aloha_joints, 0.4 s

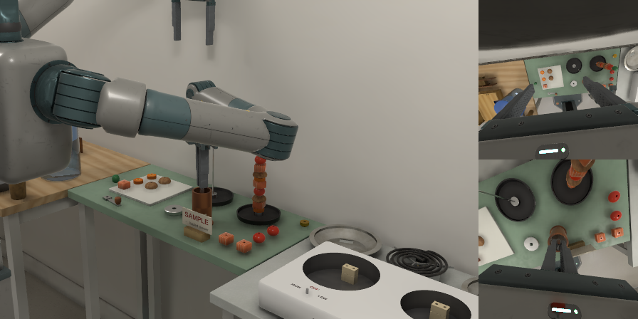R joints 72 38 -79 117 -103 97 -75, 526 -157 129, 1 0 -100, -47 -88 0, 11. L joints 124 4 -118 45 130 -98 36, 723 67 499, 0 0 -100, 0 -100 0, 128. Torso joints 808. Camera -659 -1256 746, 73 60 -32, 64 -77 2
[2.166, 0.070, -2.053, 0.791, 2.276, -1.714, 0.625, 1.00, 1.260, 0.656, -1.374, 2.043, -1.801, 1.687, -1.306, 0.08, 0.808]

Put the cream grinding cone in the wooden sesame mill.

[2.166, 0.070, -2.053, 0.792, 2.276, -1.714, 0.625, 1.00, 1.246, 0.656, -1.381, 2.039, -1.820, 1.675, -1.311, 0.00, 0.808]
